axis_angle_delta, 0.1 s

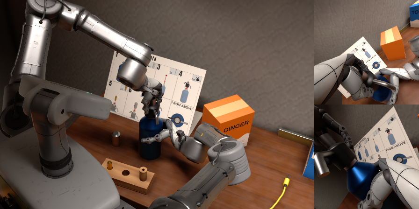R 573 270 124, -57 78 -26, 80 60 1, 77, tips 10 -1 133, 25 94 136, 8 91 137, -10 96 132. L 580 253 249, 0 0 -100, -96 -28 0, 44, tips 14 -21 134, 26 -81 136, 6 -81 135, -11 -47 60. Base. Camera -215 -567 1212, 54 54 -64, 72 -69 3

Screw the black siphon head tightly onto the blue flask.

right position: 0.0 0.0 0.2; rotation: -0.88 -0.17 0.44 0.7; gripper: 6.2; thumb: -0.9 3.1 -0.2; index: -0.1 -1.9 0.0; middle: -0.1 -2.5 -0.6; ring: 0.0 -0.6 0.0
left position: -0.1 0.2 0.0; rotation: -0.01 0.00 -1.00 26.1; gripper: 2.9; thumb: 0.1 -3.0 -0.8; index: -0.2 1.7 -0.3; middle: 0.0 1.5 -0.4; ring: 0.0 0.0 0.0
base: 0.0 0.0 0.0
